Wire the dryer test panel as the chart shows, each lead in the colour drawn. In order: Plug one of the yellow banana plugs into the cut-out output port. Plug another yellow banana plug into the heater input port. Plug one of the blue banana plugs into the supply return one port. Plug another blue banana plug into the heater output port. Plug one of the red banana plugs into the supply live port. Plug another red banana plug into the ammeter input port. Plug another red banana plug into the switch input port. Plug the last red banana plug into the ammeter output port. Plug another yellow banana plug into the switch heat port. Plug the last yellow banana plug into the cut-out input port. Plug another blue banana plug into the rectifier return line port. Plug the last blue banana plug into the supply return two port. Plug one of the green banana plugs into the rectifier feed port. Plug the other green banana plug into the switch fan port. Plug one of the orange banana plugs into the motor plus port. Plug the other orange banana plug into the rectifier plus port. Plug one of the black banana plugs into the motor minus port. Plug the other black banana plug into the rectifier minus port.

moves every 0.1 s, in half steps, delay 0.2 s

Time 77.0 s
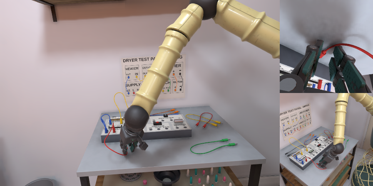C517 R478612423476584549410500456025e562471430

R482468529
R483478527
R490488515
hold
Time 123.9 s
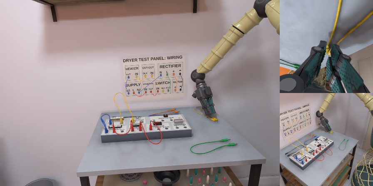C517 R596612496518583448594501533012e654472489

R501516498e495510506
R500510500e497504503
Re499502502
R500504500500498500494
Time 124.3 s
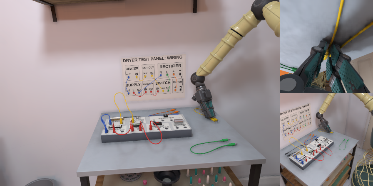C517 R596615496518584448594500533012e653474490

R500504500500498500494
R500504500502500501494
R498502499502500501495
R495498496500502500500
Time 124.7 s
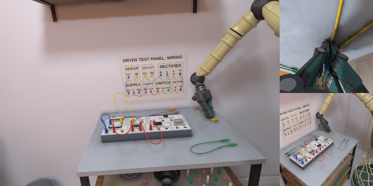C517 R596615496518584449594500533003e653473490

R489490491500504500500
R483486483500508500500
R473490476500516500500
R473500476500518500500e502502501
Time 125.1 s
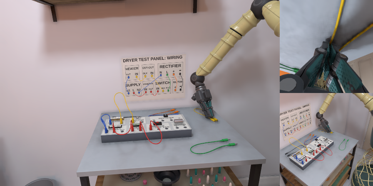C517 R594614494516584448595500530002e652472489

R478508482499514502500e502508504
R487510487499508502519e499506504
hold
hold
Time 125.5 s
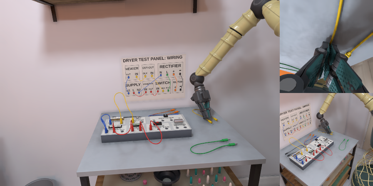C517 R590615490511584446598500520003e652473490

hold
hold
hold
R500490500
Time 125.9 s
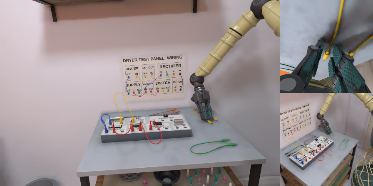C517 R590615490511584447598500520021e652473490

R500476500
R503462490500498500508
R510456478500492500500
R514460470500490500511
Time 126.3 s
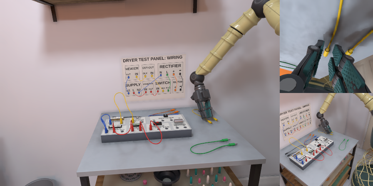C517 R590611489511584446598500521023e653470488

R514470470500490500500
R510484478500492500500
hold
R500498497
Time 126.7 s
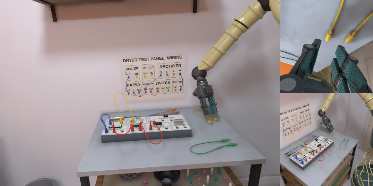C517 R593604484514584448596501528034e656464484

hold
hold
R498514499498502499496e497512510
R497530497498504499491e492522516
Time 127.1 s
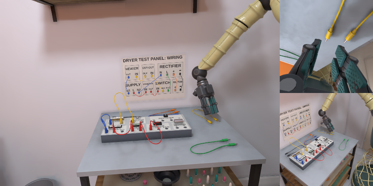C517 R593604483514584448596501528034e656463483

R496540499500506500500e489524517
R494540501e487524516
R497530500502504501500e490520512
R500522500e492514509
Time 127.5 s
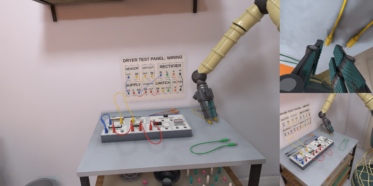C517 R592612483513584447597500525025e653469487

R500518500e494510508
R498516499e492510506
R498510499e495508503
R498510499500500500475e499508504
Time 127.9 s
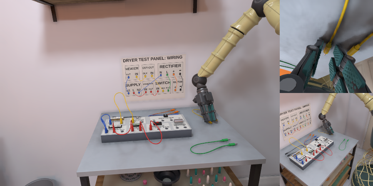C517 R592615483513584447597500524025e652470488

hold
hold
hold
R503500497
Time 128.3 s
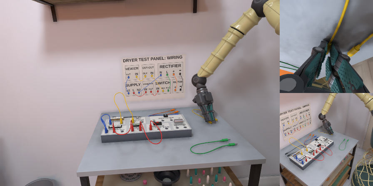C517 R592615483513584447597500524010e652471489

R503488497
R500468497
R498448496
R498446496
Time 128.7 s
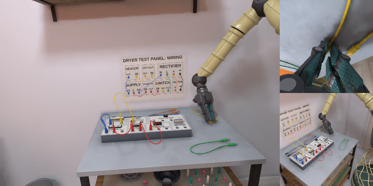C517 R592612483512584447597501524010e653469487

R500456497
R501474498
R500490500
hold
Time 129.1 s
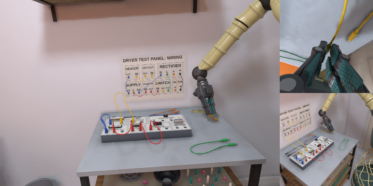C517 R592603483512584447597501524010e656463483

hold
hold
hold
hold
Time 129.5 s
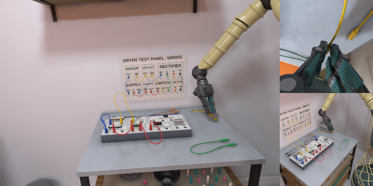C517 R592603483513584447597500524010e656463483

R500514500e499512507
R500530500e493520515
R500544500e485526519
R500548500e481528520
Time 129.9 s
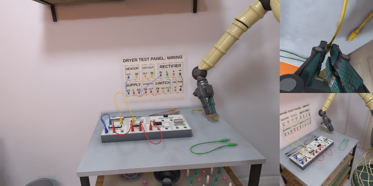C517 R592606483513584447597500524010e656465485

R501542498e486526517
R500528500502500501514
R500514500500500500508
R498502499
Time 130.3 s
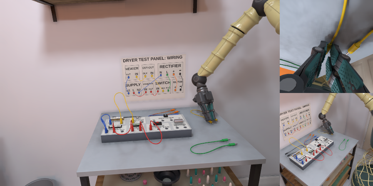C517 R592615483513584447597500524011e652471488

hold
R500502497502500501497
R500502497500500500491
R500502497500502500505
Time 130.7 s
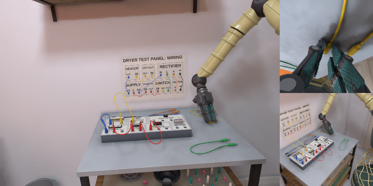C517 R592615483513584447597500524016e652470488

R498502496500508500507
R498502496500514500500
R498504496500512500500
R500508497
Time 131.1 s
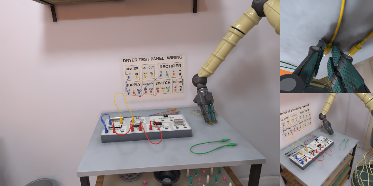C517 R592615483510584447598500518018e653470488

hold
R500508497499500502491
R500508497499500502491
R501506498498500499495
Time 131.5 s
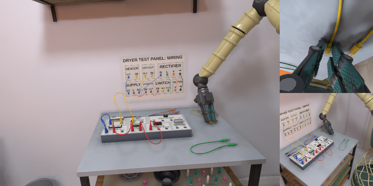C517 R592615483509584447599500516011e653470488

R500506497498500499495
R500506497500500500495
hold
R501500498
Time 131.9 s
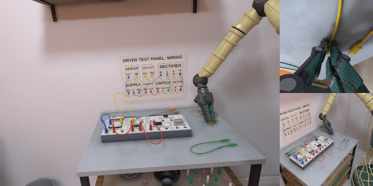C517 R592615483509584447599500517010e653470488

R501486498
R501468498
R500450500e524474483
R498446499
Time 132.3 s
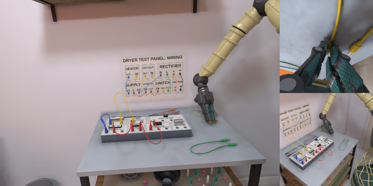C517 R592612483509584446599500516010e655468487

R498456499
R498474499
R498490499
hold
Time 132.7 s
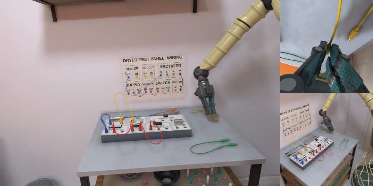C517 R592603482509584447599500516010e658463483

hold
R500498500
hold
hold
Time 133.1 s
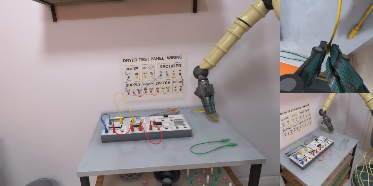C517 R592603483509584446599500517010e658463483

hold
hold
R498498499
R492490494504494501500
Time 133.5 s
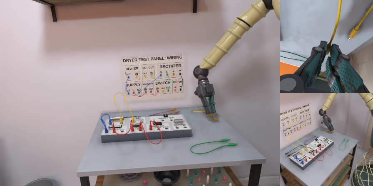C517 R592603483509584446599500516010e658463483

R483478489509486502500
R468462479515474504500
R457448470521464506500
R455440463524460509500e472438439
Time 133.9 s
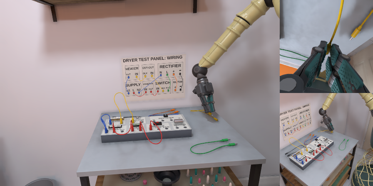C517 R588598480513587453596501527010e655458479

R455438463525460510500e482440436
R454446465524458515500e484446441
R448456468523458516500e485456449
R447464470520458516500e488464457
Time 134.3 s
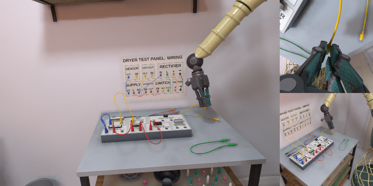C517 R578586473516595475583500555010e649445465

R449472471519458518500
R446478474516458521500
R443484475515458523500
R439490476514458524500
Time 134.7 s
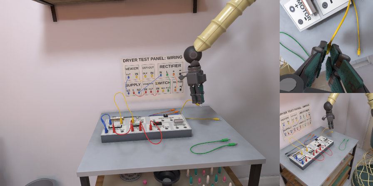C517 R566580467509599493562500579010e646438457

R438498478513458526500e497500497
R440504479511458527500e500508510
R440506482509458528500
R440506482506458528500
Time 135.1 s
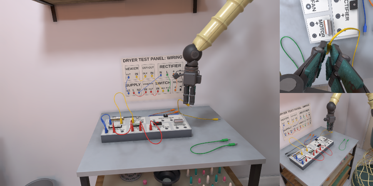C517 R553579462491600503533500594010e645438455

R437506482503458528500
R435508485502458530500
R435510488499458530500
R435516488497458529500
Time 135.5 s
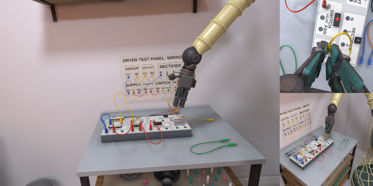C517 R539580458470596501502500600010e644443463

R436524490494458529500
R444540490493458528500
R454556493491462526500
R464562497492472519500e493602572
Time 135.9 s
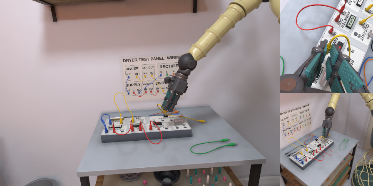C517 R526585455454588486470500595010e646462481

R475562495494484511500
R482548493498494506500
R491534495
R496516499499500502500
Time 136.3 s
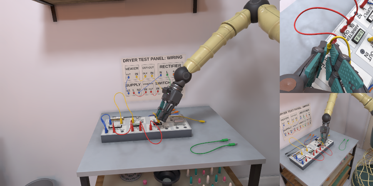C517 R519598454449582475456500590010e642478492

hold
hold
hold
hold
